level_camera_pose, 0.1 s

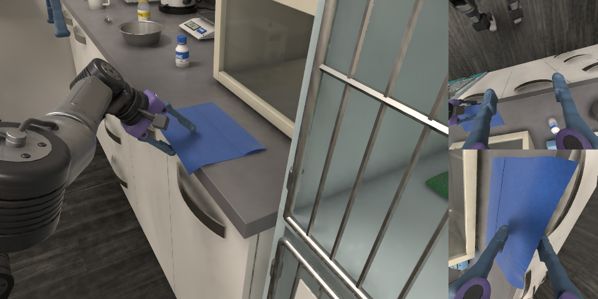R -80 418 641, 61 71 35, -62 70 -35, 52. L -368 246 826, 0 100 0, -50 0 87, 100. Camera 1322, 3 57 82, 100 -5 0
R480605410561571535438570465052 L408561457500600500450500587100

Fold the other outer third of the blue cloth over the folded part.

R479603410561571535438570465042 L408562457
